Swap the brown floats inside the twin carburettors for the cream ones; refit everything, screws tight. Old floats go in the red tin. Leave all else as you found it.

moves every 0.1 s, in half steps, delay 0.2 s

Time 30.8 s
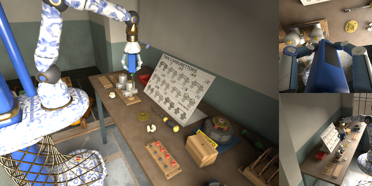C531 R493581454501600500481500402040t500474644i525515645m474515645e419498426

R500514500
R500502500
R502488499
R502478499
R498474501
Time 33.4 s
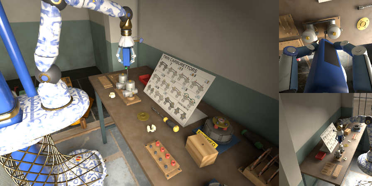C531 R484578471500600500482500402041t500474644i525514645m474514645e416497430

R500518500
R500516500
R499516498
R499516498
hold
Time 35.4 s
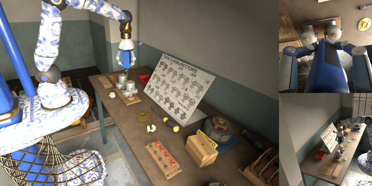C531 R484581471501600500481500402040t500474644i525515645m474515645e417497430

R500516500
hold
hold
hold
hold
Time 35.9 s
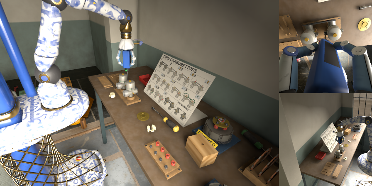C531 R484581471501600500481500402040t500474644i525514645m474515645e417497430

R500512500
R500500500
R500486500
R500476500
R499472498
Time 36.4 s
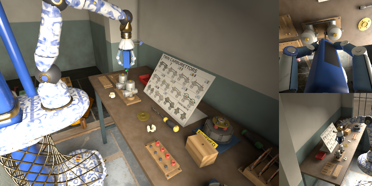C531 R484580471500600500482500402041t500474644i525514645m474514645e416497430

R500482500
hold
R500498500
hold
R498498501
R494498510
R489498520
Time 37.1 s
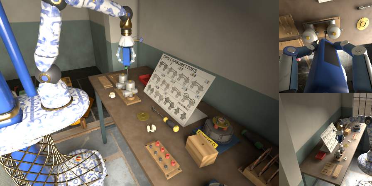C531 R484577471500600500482500402041t500474644i525514645m474514645e416497430

R483498530
R481498534
R483498530
R489498520
R494498510
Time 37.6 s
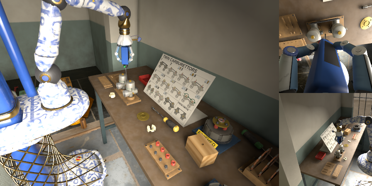C531 R480577478500600500482500402041t500474644i525514645m474514645e415497432

hold
hold
hold
R499510498
R498520499e509502495
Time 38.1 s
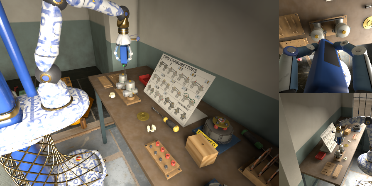C531 R479577480500600500482500402041t500474644i525514645m474514645e415497432

R498522501
R500520500
R500520500
R500518500
hold
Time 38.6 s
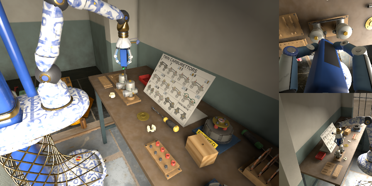C531 R479582480500600500482500402040t500474644i525514645m474514645e417497431

hold
hold
hold
hold
R502516499
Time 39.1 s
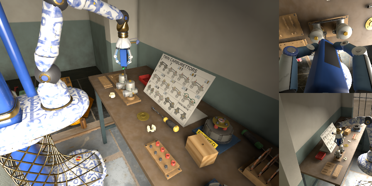C531 R479582480501600500481500402040t500474644i525515645m474515645e417497431

hold
hold
R500516500
hold
hold
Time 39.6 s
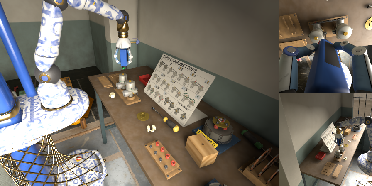C531 R479581480501600500481500402040t500474644i525515645m474515645e417497431

hold
hold
hold
hold
hold
